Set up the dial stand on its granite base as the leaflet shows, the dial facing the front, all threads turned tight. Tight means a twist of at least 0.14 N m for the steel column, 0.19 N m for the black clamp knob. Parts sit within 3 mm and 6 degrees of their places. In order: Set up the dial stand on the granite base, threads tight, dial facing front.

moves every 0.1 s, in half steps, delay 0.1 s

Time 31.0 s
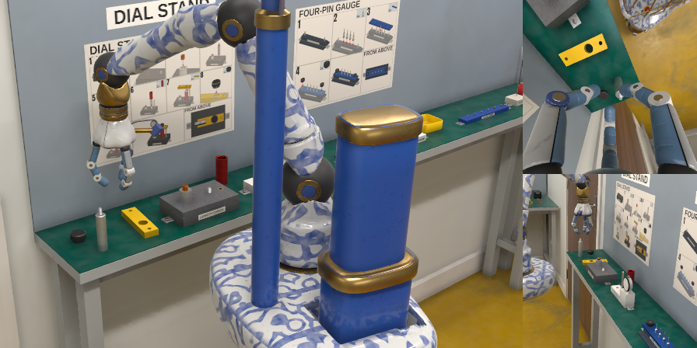C526 R423691632499600502480502402034t500475646i522512647m479512646e490595600

R473514474496452498500
R482516483498468499500
R491518491499482502500e485508495
R497520496
R500516500
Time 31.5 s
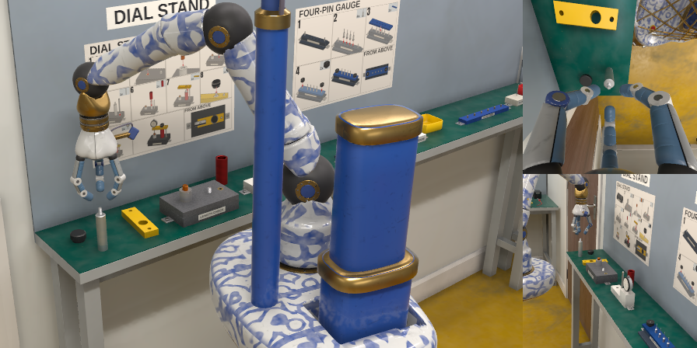C526 R417696627500600500514500401034t500475646i522512647m479512646e485598600

R499512502
R500508500
R500506500
hold
hold
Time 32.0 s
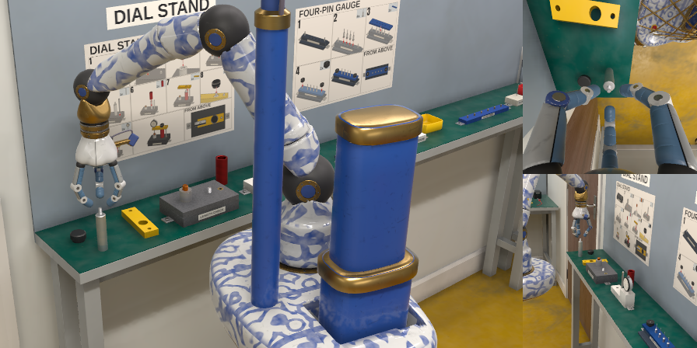C526 R417699627500600500514500401034t500475646i522512647m479512646e485599600

hold
R500508500
R499518502499500497500
R499530502
R499540502500500500500
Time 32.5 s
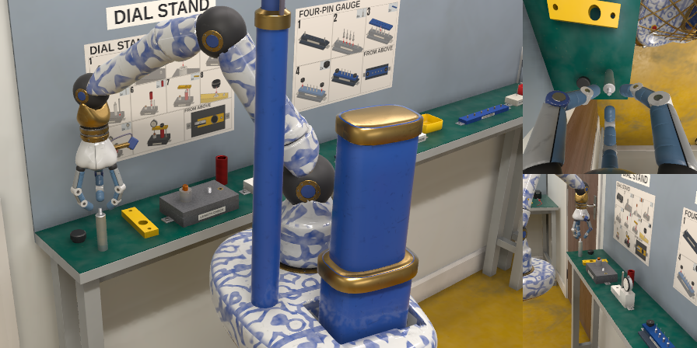C526 R417703627501600500514500401034t500475646i522512647m479512646e482600601

R500538500
R500530500
R500520500
R501514498
R500508500
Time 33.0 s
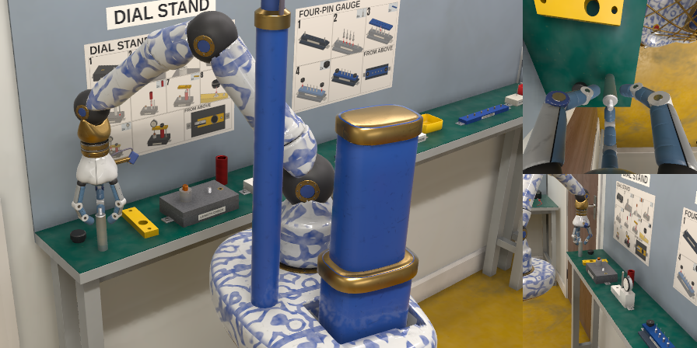C526 R417710627500600500514500401034t500475646i522512647m479512646e479602601

hold
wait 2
Rt500504500i496498500m504498500
hold
Rt500504500i496498500m504498500
Rt500504500i495497500m504498500
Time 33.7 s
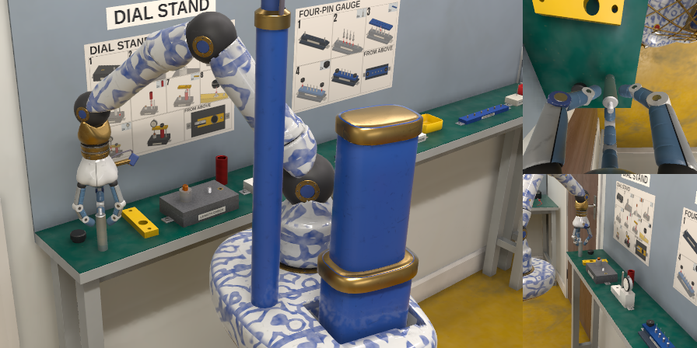C526 R417710627500600500514500401027t500478646i519511647m481511646e479602601

Rt500504500m504498500
Rt500504500i495497500m504498500
Rt500504500i498499500m504497500
Rt500501500i498499499m501499499
Rt500506497i491495495m508495495
Rt500511494i484491490m515491491
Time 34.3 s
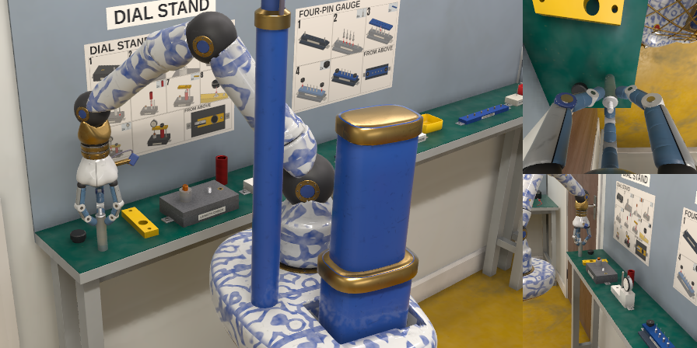C526 R417710627500600500514500401019t500483647i515509647m485509647e479602601

Rt500514493i480489488m519489489
hold
R500494500t500513493
R500486500i482489489
R505474503
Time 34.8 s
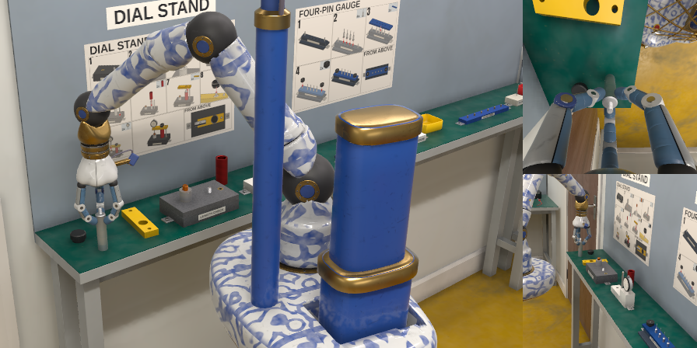C526 R417709627500600500514500401016t500484646i514508646m486508646e479602601

R511464510
R526452525
R548442544500502500500
R568442563
R580448575500502500500
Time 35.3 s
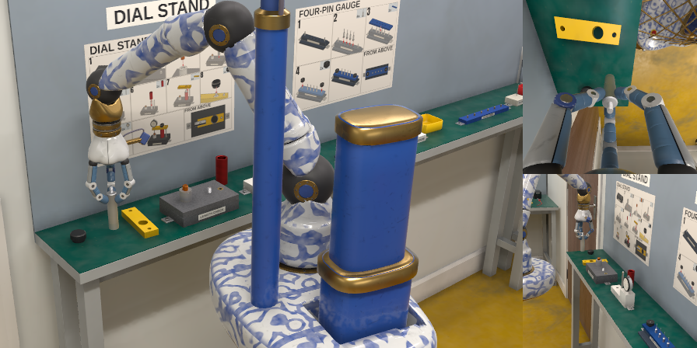C526 R429695638500600500513500401016t500484646i514508646m486508646e491596603

R586458580
R590466582501504498500e547484509
R591472583
R591476585501502498500
R591482585501502498500
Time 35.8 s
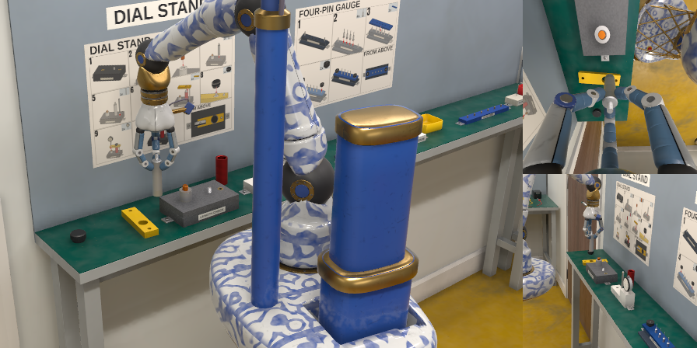C526 R451688658500600500511500401016t500484646i514508646m486508646e504591607

R591488585501504498500
R583496577
R570502566500502500500
R554508550
R538514536501502498500
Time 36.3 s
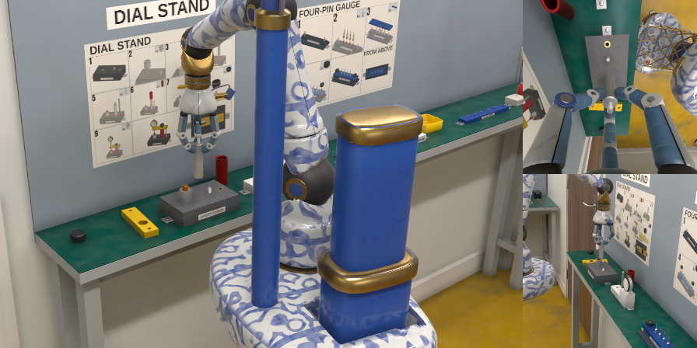C526 R472688677500600499509499400016t500484646i514508646m486508646e507591612

R523518522
R510518511
R505516504
R502512501
R500510500
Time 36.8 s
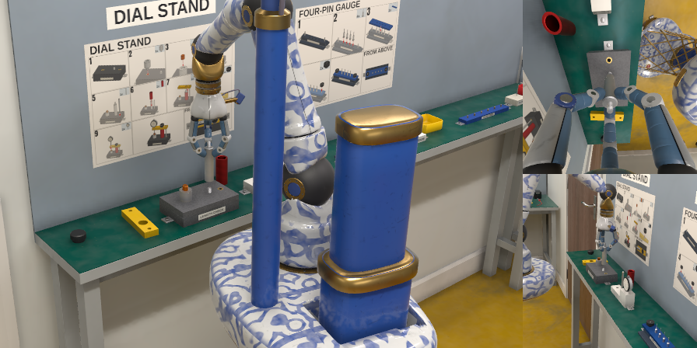C526 R475693680501600499508499400016t500484646i514508646m486508646e505592615

R500506500
R500504500
R501500498
Rt500514493m518491490
hold
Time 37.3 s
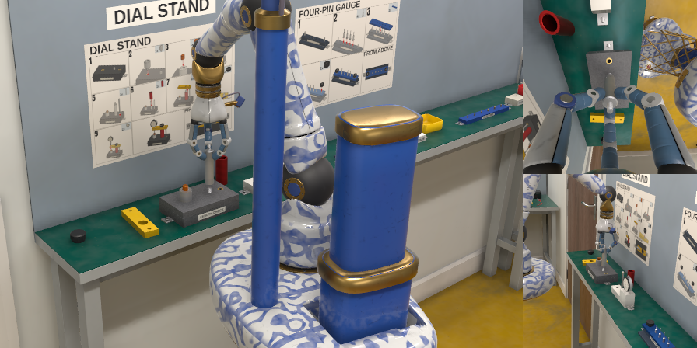C526 R475694680501600500508500400016t500484646i514508646m486508646e505593615

hold
hold
R500500500
R500504500
R501508498
R501508498499500502500e491502500
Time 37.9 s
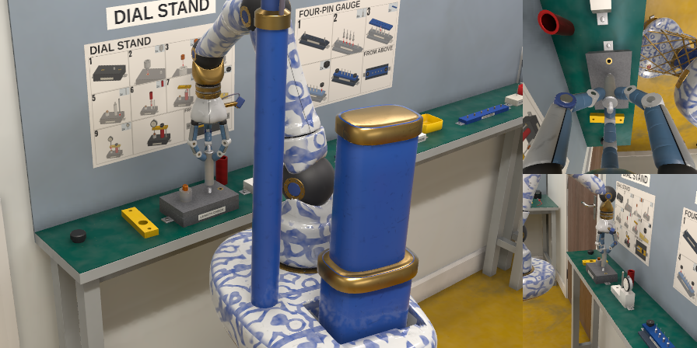C526 R475695680501600500508500400016t500484646i514508646m486508646e504593616

R500508500
R500508500
R502508501
R500508500
R500508500
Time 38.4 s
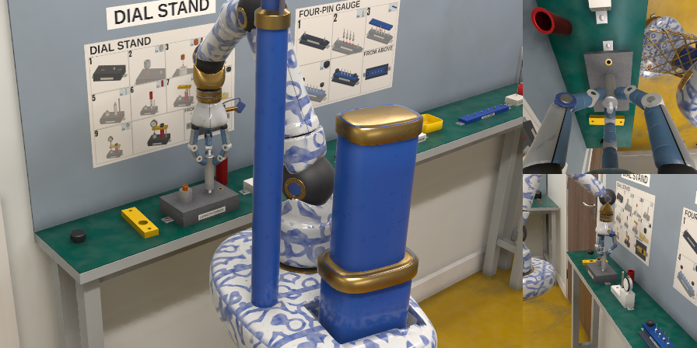C526 R475698680500600499508499400016t500484646i514508646m486508646e502593616

R500506500
R501504498
R501504498
hold
hold
R500498500
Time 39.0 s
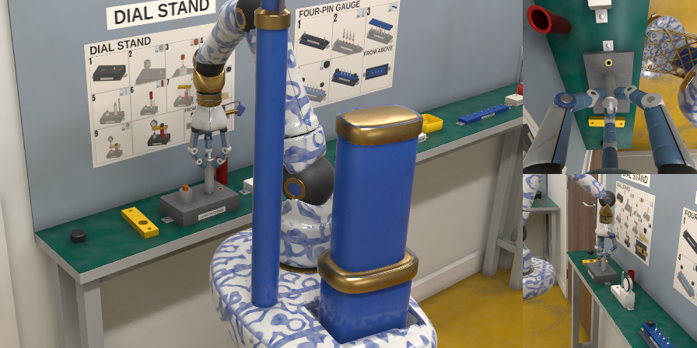C526 R475699680500600499508499400016t500484646i514508646m486508646e502594617

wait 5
R500498500500518500500
R500498500500540500500
R500498500500566500500
R502498501501588498500
R500500500501604498500
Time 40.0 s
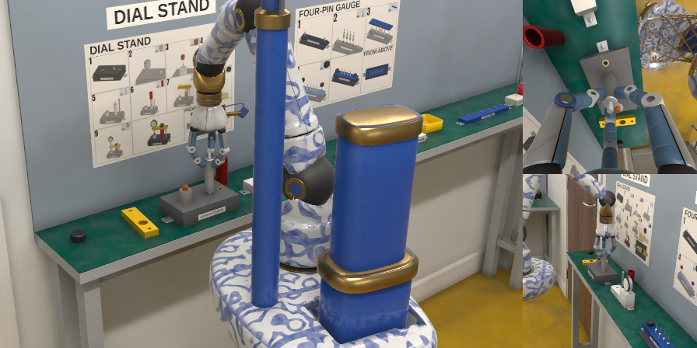C526 R475699680500600500471500404016t500484646i515507646m487509646e501594616

R500500500500614500500i482491490m517489489e478504490
R500498500498616499500
R500498500499616497500
R500500500501616498500
R500500500500616500500e476508486
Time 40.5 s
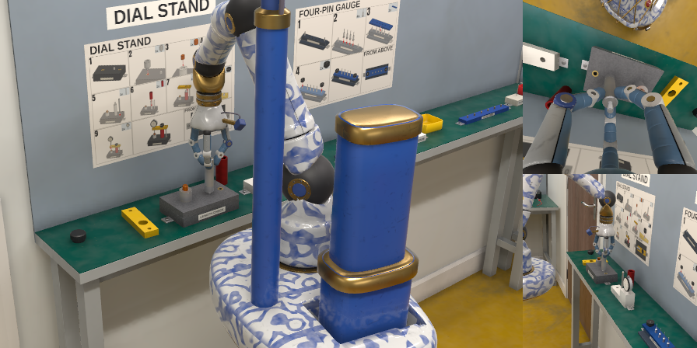C526 R475699680500600500402500478016t500484646i515507646m487509646e496595613

R500500500500616500500
R500500500500616500500
R500500500500616500500e467514486
R500500500498616499500i481492490m516489490
R500500500498614499500
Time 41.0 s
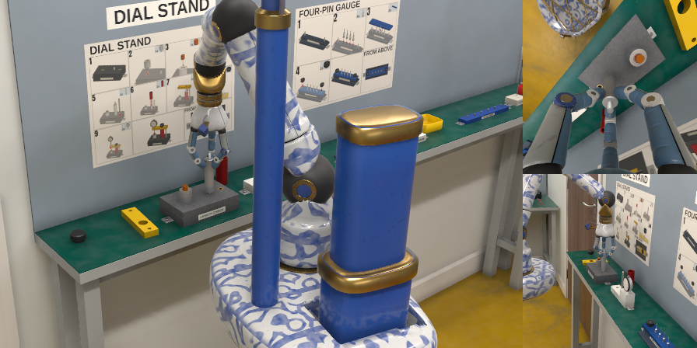C526 R475699680500600500443500582016t500484646i515507646m487508646e487598609

R500500500500614500500e455522483
R500500500501616498500
R499500502501616498500
R499500502498616499500
R500500500500616500500e450538485
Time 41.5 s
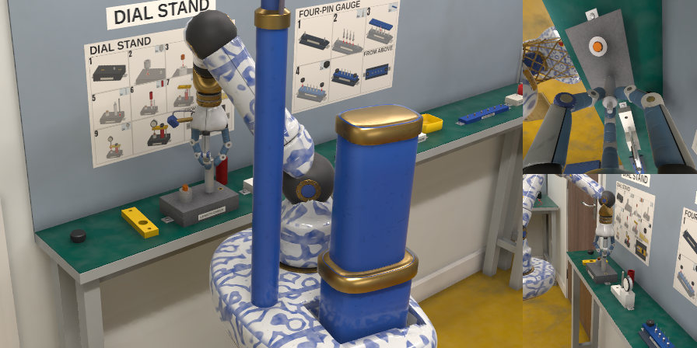C526 R475699680500600500536500593016t500484646i514507646m487508646e476605605

R499500502500616500500
R499500502500614500500
R499500502498614499500e453546491
R500500500499616497500
R499500502501616498500
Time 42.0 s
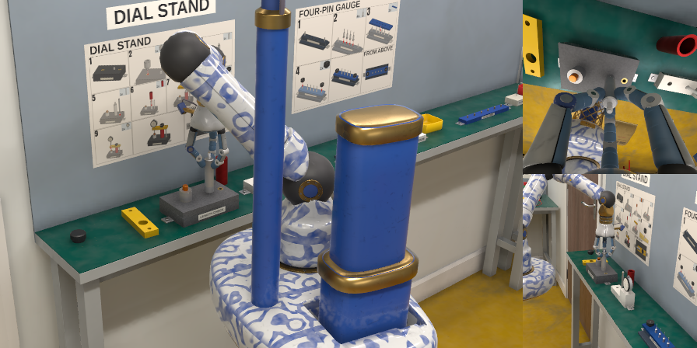C526 R475699680500600500599500512016t500484646i514508646m486508646e463617602

R502500501500616500500m517488489e461548497
R502500501500616500500
R499500502498616499500
R499500502498614499500e471548504
R501500503500610500500
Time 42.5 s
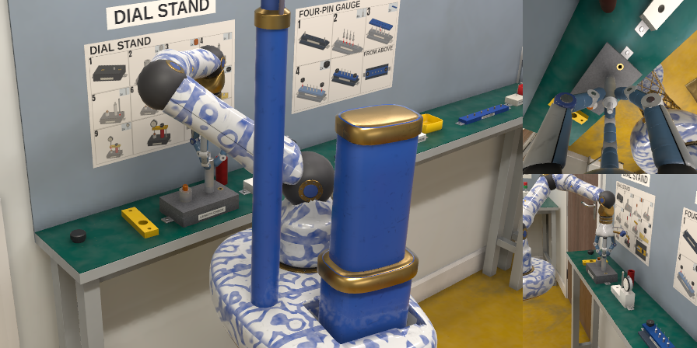C526 R475699680500600500557500418016t500484646i514508646m486508646e454629601

R502500501500590500500
R502500501500564500500
R499500502500534500500
hold
hold
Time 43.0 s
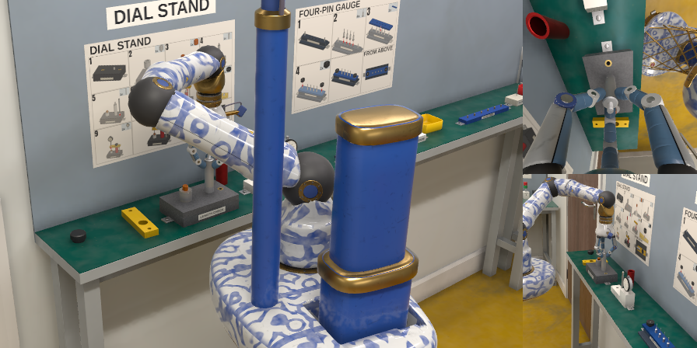C526 R475699680500600500499500400016t500484646i514508646m486508646e451634602

R500498500500500500500
hold
hold
hold
R500498500500500500500
hold
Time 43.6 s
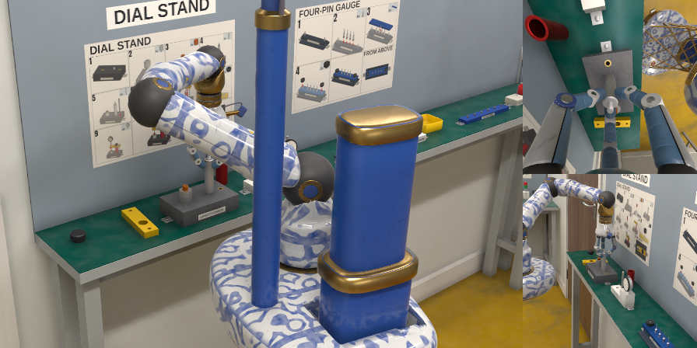C526 R475699680500600501498501400016t500484646i514508646m486508646e451634601

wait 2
Ri483491490m516489490
R500500500500500500500t500506497i491495496m508494496
R501502503498502499500t500499500i500500501m500500501
R501502503497504501500i501501500m499500500
R500502500499500502500t500499500i501501500m499501500
R500502500500484500500t500498500i501501499m498500499
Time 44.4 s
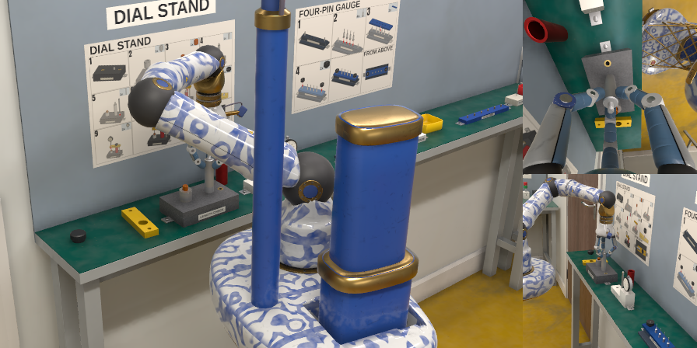C526 R475699680500600500496500400020t500483646i516510647m485510647e451634602

R500500500500464500500t500496500i502501499m497501499
R502500501500434500500i502501499
R503500499502410501500t500499500m498501500e518468495
R501500498502394501500t500499500i502501500
R500498500500388500500m499501500
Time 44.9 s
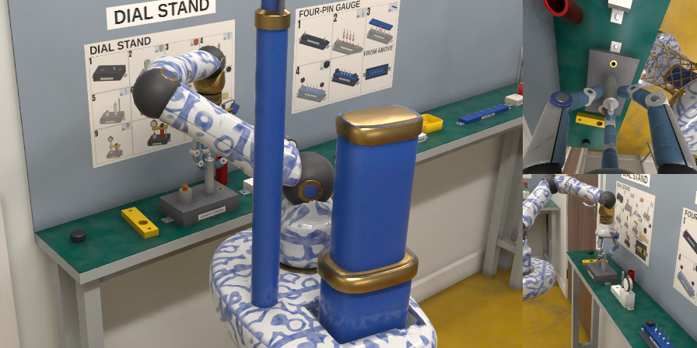C526 R475700680500600500549500413026t500479646i518511646m482511646e455627602

R500498500500384500500t500498500e530454501
R500498500502384501500
R500500500502384501500
R500500500502384501500t500500501m499500501e539456505
R500498500500384500500
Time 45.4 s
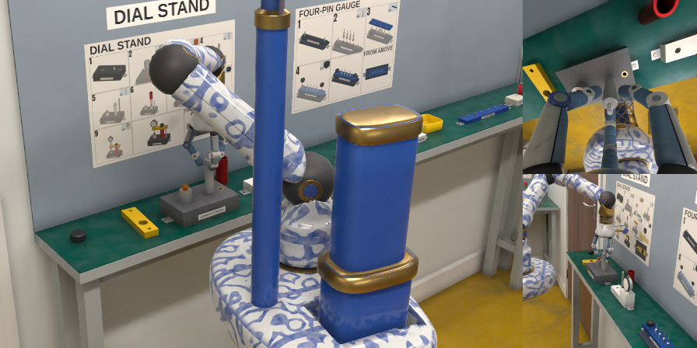C526 R475700680500600500600500503029t500478646i520512646m481511646e465614602

R501498498500384500500
R500498500500384500500e546460511
R500498500500384500500
R500498500501384503500e547466513
R501498498499384502500
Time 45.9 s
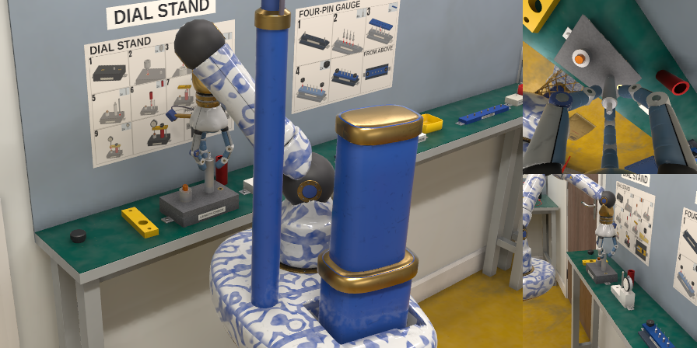C526 R475700680500600500543500590029t500478647i520512646m480511647e477604605

R501500498500384500500
R499500502502384501500
R500498500500384500500e539480516
R500498500500384500500
R500498500500384500500
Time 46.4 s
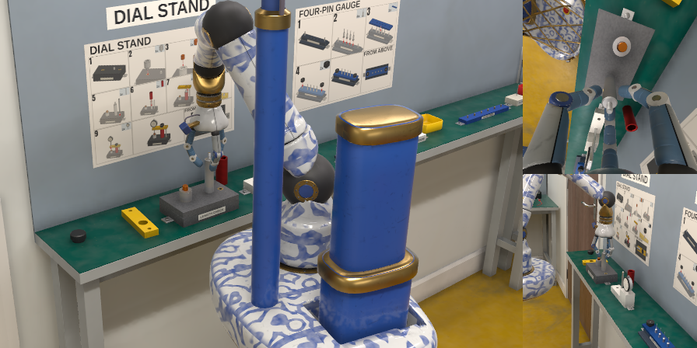C526 R475700680500600500440500580029t500478647i520512646m480511647e489597610

R502498501499384502500e529490514
R500500500499384502500
R500500500500384500500
R501498498500384500500
R501498498500384500500
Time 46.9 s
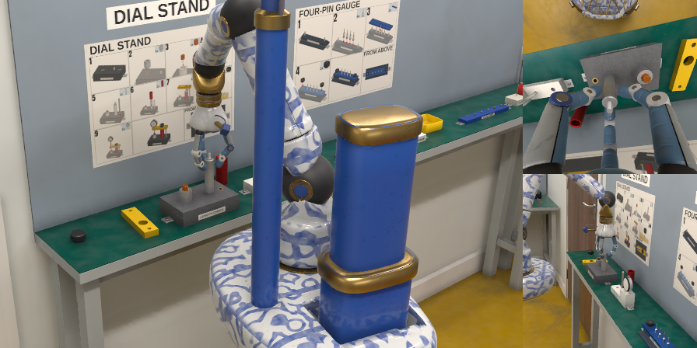C526 R475700680500600500401500484029t500478647i520512646m480511647e497595614

R500500500502384501500e516496508
R500500500501384503500
R500500500499384502500
R502498501500390500500
R500500500500410500500
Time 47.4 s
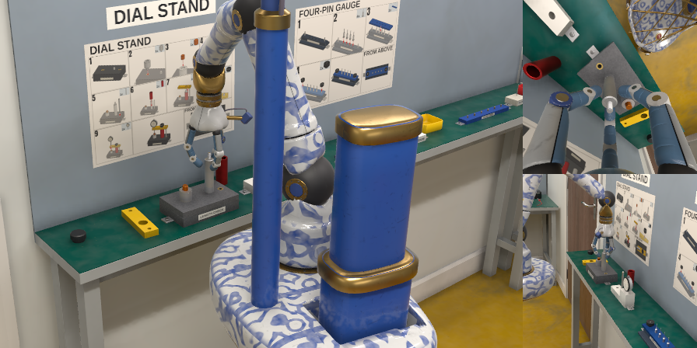C526 R475700680500600500468500405029t500478647i520512646m480511647e502594616

R500500500500436500500
R500500500500466500500
hold
hold
hold
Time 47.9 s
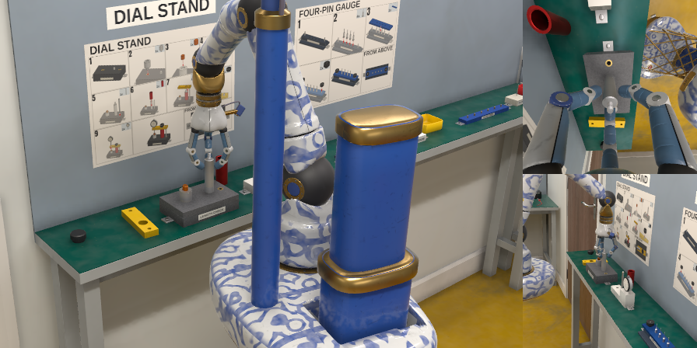C526 R475700680500600500508500400029t500478647i520512646m480511647e503594617

R500498500500502500500t500506500i496498500m505497500
R500498500500504500500
R500500500500506500500t500506499i496497500m505497499
R500500500500508500500t500501499i496497500m505497499
R500500500500520500500i496497500m501499500
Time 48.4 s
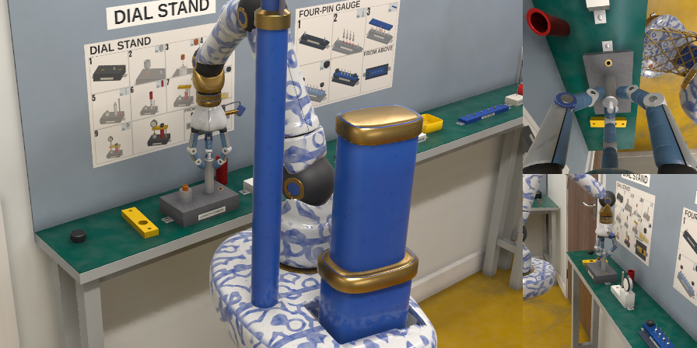C526 R475699680500600500504500400019t500483647i516509647m485509647e503594617

R500500500500538500500t500504498i496498498m504497498e490502493
R502500501500566500500t500511496i489495494m511493494
R500500500500590500500t500515493i484492490m517489489
R500500500500604500500t500516493i482491489m518488488
R500500500500612500500m518487488e480502491
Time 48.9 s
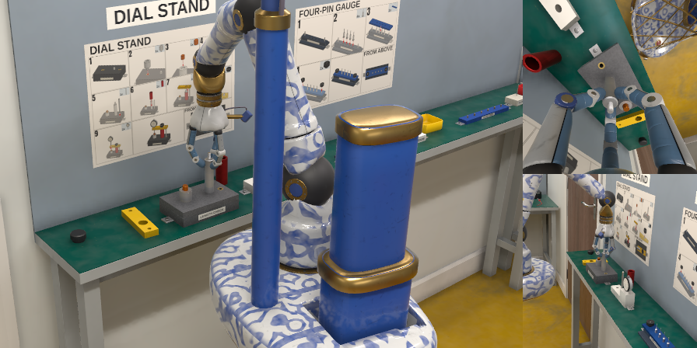C526 R475700680500600500433500426016t500485646i514508646m487509646e500594615

R500500500501614498500m517487489
R498500499499614497500t500514493
R500500500498614499500
R500500500500616500500e476508486
R500500500500616500500
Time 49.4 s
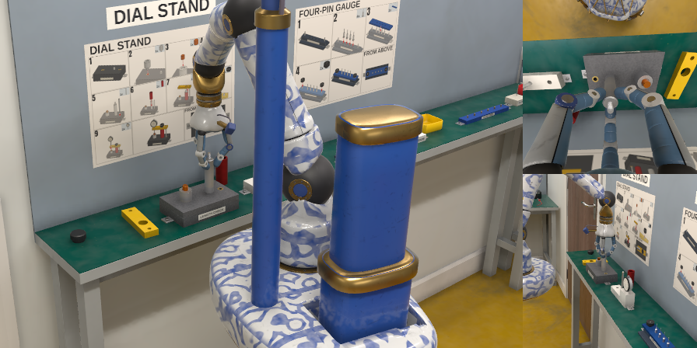C526 R475700680500600500401500513016t500485646i514508646m487509646e494595612

R499500502500614500500
R499500502500614500500e467514485
R499500502500614500500i482493490m516486489
R499500502500616500500
R499500502500616500500e457520484
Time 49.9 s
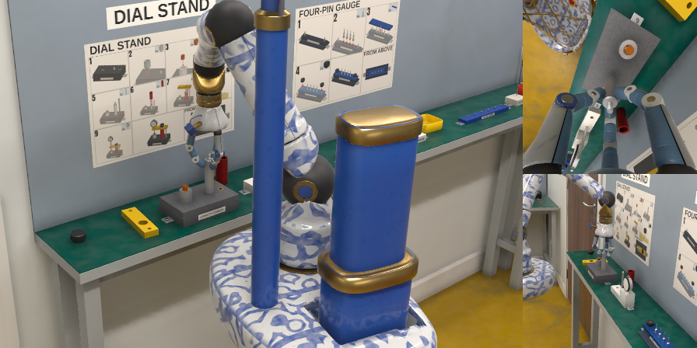C526 R475700680500600500465500593016t500484646i514508646m486509646e486599609

R499500502500614500500
R499500502498614499500
R502500501498616499500e450534483
R502500501501616498500
R500500500501614498500
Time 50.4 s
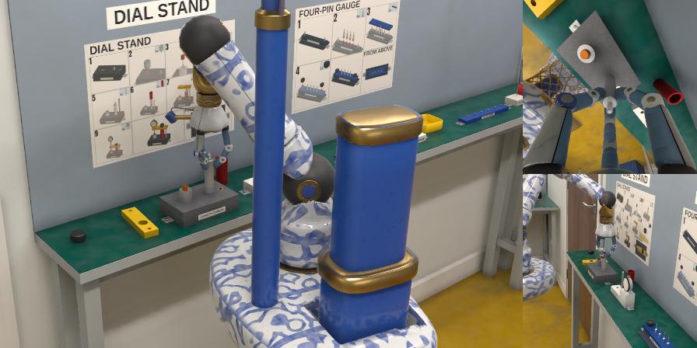C526 R475700680500600500566500575016t500484646i514508646m486508646e473607604

R502500501500614500500e452540489
R502500501500614500500
R500500500501614498500
R502500501498616499500e458548496
R502500501498616499500
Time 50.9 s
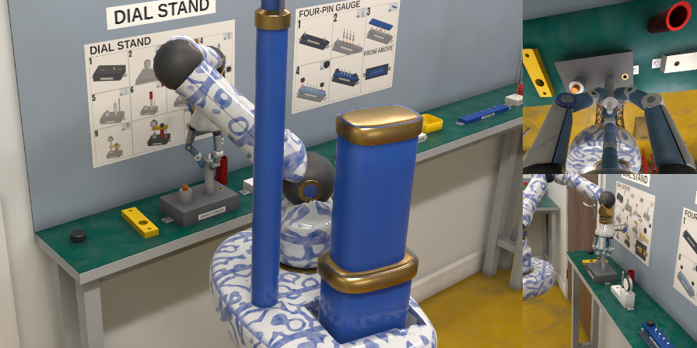C526 R475700680500600500595500468016t500484646i513508646m486508646e461618602

R499500502498614499500
R500500500500614500500e467548500
R500500500501614498500
R500500500499610497500m517485488
R499500502498590499500
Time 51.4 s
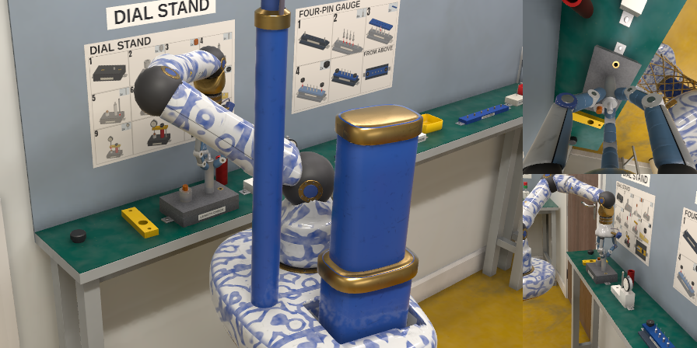C526 R475700680500600500520500402016t500485646i513509646m486508646e453631601

R499500502500564500500e487528505
R499500502500534500500
hold
hold
R500500500500500500500
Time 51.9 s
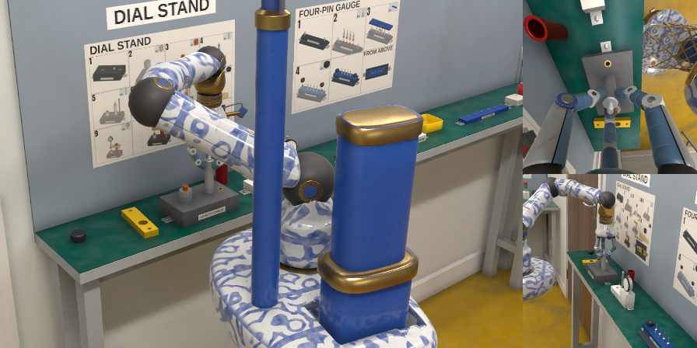C526 R475700680500600500498500400016t500485646i513509646m486508646e451634602

hold
hold
hold
R500500500500500500500
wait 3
Ri484491491m517487489
Rt500507497i492496496m508493495
R499500502500502500500t500499500i499500500m500500501
R499500502500504500500i501501500m499500500
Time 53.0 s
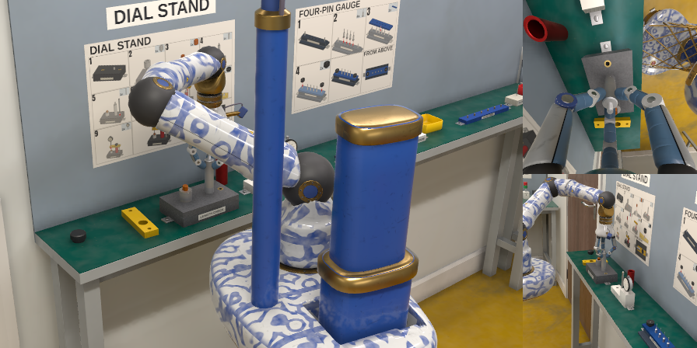C526 R475700680500600500497500400017t500484646i514509646m485509647e451634602

Rt500498500i501501500m499500500
R500502500500486500500t500498499i501501499m498500499
R500500500500464500500t500497500i502501500m497501500
R500500500500434500500t500497500i503501500m497502500
R500498500500410500500m498501500e519466498
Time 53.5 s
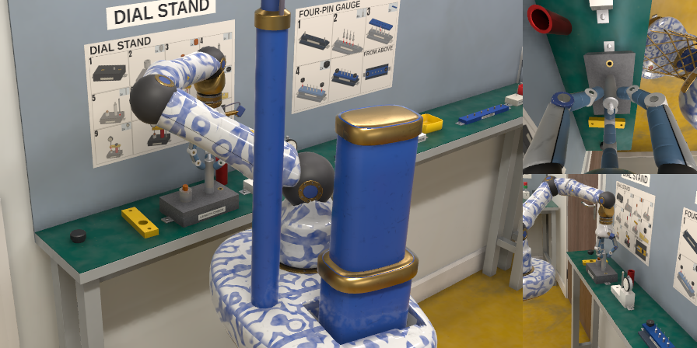C526 R475700680500600500523500403024t500480646i517511646m482510647e453631602

R500498500500394500500t500498500
R500498500502388501500t500498500
R500500500502384501500i501500500e530456501
R501500498500384500500
R500498500500384500500m500501500
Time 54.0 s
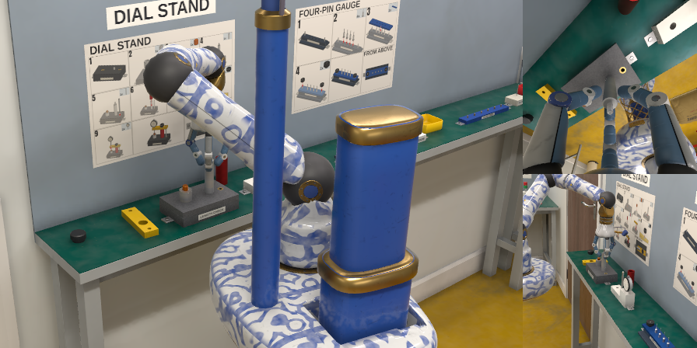C526 R475700680500600500596500471028t500478646i519511646m481511647e460619602

R502498501502384501500e539456505
R500498500502384501500
R498500499500384500500
R500498500500384500500
R501498498500384500500e545464512
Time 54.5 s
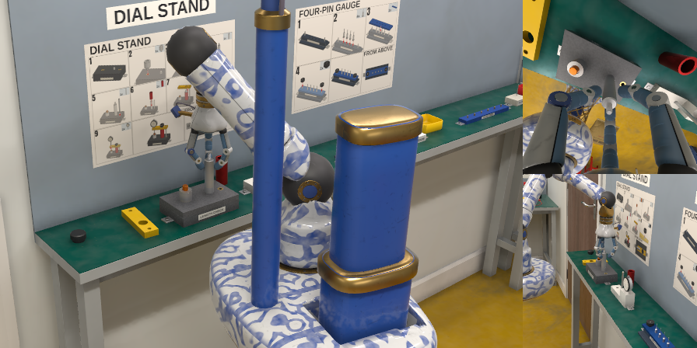C526 R475700680500600500562500579028t500478646i519511646m481512647e473607604

R501498498499384502500
R500500500500384500500
R502500501500384500500e543474516
R500498500500384500500
R500498500499384502500
